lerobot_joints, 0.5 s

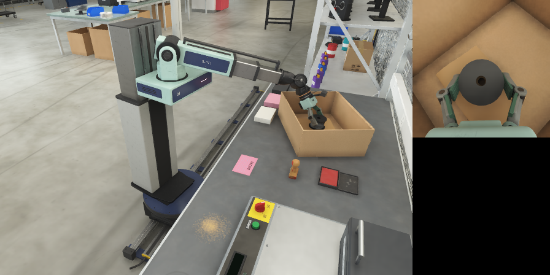R joints -33 76 100 96 -31 -48 -127, 725 341 845, 63 -4 -78, -7 -100 0, 79. Torso joints 689. Base. Camera 977 -1002 1558, -49 68 -55, 82 58 -1
{"j1.pos": -33.4, "j2.pos": 76.2, "j3.pos": 100.5, "j4.pos": 95.9, "j5.pos": -30.9, "j6.pos": -47.9, "j7.pos": -127.3, "grip.pos": 82, "t1.pos": 689.3, "forward.pos": 0.0, "left.pos": 0.0, "turn_left.pos": 0.0}

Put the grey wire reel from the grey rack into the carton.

{"j1.pos": -33.4, "j2.pos": 75.9, "j3.pos": 101.3, "j4.pos": 96.7, "j5.pos": -31.1, "j6.pos": -47.7, "j7.pos": -127.1, "grip.pos": 52, "t1.pos": 689.2, "forward.pos": 0.0, "left.pos": 0.0, "turn_left.pos": 0.0}
